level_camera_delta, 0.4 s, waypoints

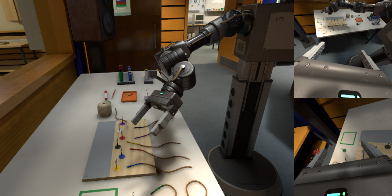R -15 300 461, -64 54 -54, -51 23 83, 110. L 711 45 508, -81 53 26, 34 7 94, 110. Camera 492, -1 42 91, 100 2 0

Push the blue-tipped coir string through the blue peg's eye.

R505612536529522501500 L501500500
